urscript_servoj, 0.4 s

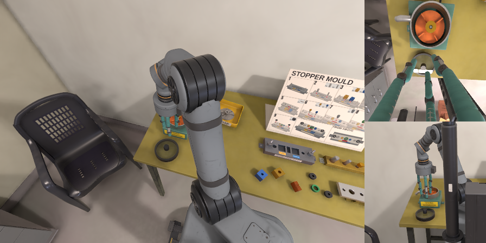R joints -63 22 24 104 -16 60 158, 404 369 972, 1 0 -100, 73 -69 0, 50. Torso joints 760. Base. Camera 11 190 1585, 58 18 -80, 29 -96 0
servoj([-1.0943, 0.3904, 0.4215, 1.8214, -0.2834, 1.0405, 2.7547])
rq_move(156)
set_torso([0.760])
set_base([0.000, 0.000, 0.0000])

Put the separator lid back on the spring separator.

servoj([-1.2084, 0.4377, 0.4418, 2.0397, -0.2033, 0.7661, 2.9027])
